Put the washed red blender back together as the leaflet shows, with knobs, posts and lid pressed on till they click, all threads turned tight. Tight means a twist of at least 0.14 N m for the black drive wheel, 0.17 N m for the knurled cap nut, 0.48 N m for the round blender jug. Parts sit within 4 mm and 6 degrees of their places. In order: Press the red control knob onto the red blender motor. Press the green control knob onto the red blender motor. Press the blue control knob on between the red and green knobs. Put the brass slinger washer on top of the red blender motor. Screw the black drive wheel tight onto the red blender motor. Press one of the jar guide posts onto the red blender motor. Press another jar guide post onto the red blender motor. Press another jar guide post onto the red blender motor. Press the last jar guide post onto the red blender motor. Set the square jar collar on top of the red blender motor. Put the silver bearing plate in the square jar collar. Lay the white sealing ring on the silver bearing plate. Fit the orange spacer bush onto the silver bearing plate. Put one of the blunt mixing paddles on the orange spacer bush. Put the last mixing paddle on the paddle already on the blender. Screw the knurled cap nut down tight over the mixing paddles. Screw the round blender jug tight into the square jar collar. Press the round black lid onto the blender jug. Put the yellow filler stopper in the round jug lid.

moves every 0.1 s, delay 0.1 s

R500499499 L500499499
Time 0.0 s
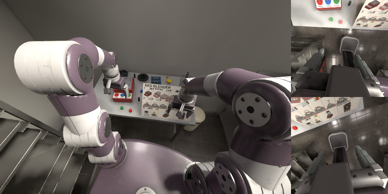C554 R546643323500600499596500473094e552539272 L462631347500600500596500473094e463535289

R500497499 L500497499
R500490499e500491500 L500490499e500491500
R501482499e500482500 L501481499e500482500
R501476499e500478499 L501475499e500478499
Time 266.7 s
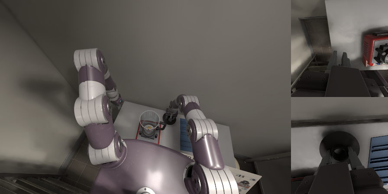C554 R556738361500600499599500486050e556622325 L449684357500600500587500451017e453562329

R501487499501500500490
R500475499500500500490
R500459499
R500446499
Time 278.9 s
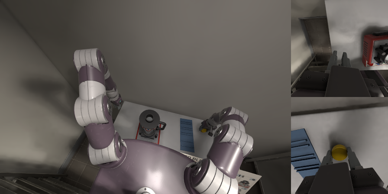C554 R625739334499600500598501483046e603622306 L448684357500600500587500451017e453562330

R497489498501500499490
R493477499
R481465498
R468457496
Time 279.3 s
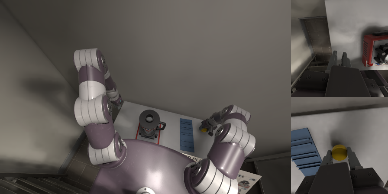C554 R621730334500600501598500482046e601611307 L448684357500600500587500451017e453562329

R459454495499500501500
R454455495
R452457495
R451458495
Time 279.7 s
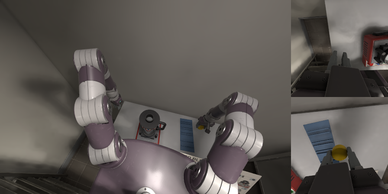C554 R606713332501600501598500482046e590589309 L448684357500600499587500451017e453562330

R451458495
R452458494
R452458494
R451458495
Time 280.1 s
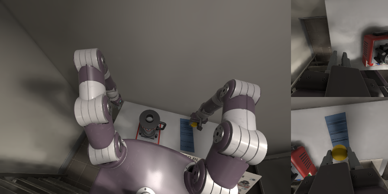C554 R585695330501600501598499482046e574571305 L448684357500600499587500451017e453562330

R451458495
R452458494
R452458495
R452458495
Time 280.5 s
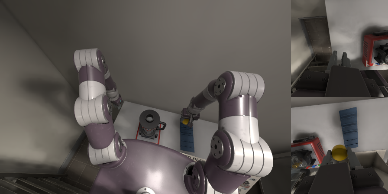C554 R561675328501600501598499482046e559556296 L449684357500600499587500451017e453562330

R451458494
R451458495
R452458495
R452458495
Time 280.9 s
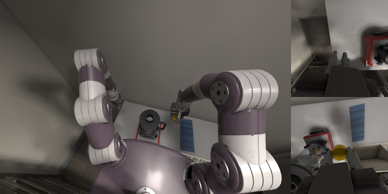C554 R540657326501600501598499482046e548546283 L449684357500600499587500451017e454562330

R451458495
R451459494500501501500
R451464494
R451471494
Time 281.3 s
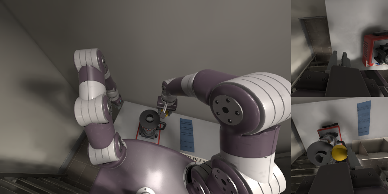C554 R519640324501600501598499482046e542541273 L449684357500600499587500451017e454562330

R459490495
R470510496
R484519498
R494519499
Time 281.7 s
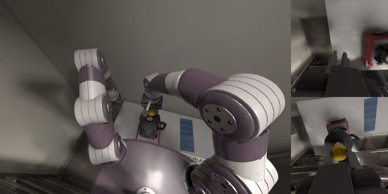C554 R507640323501600500598499482046e536543276 L449684357500600500587500451017e454563330

R500512499500500501500
R501504498
hold
hold
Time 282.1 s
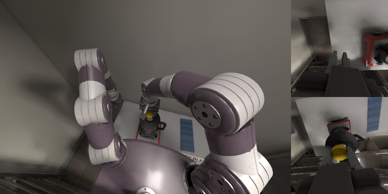C554 R506645322500600500598500482046e535544277 L449684357500600500587500451017e454562330

hold
R501500498
R502501497
R503501496
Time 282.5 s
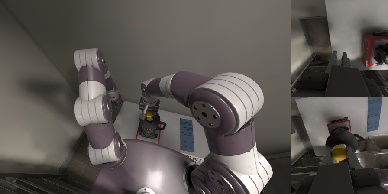C554 R506645322500600500598500482046e535544277 L449684357500600499587500451017e454562330

R503501495
R503501495
R503501496
R502502497
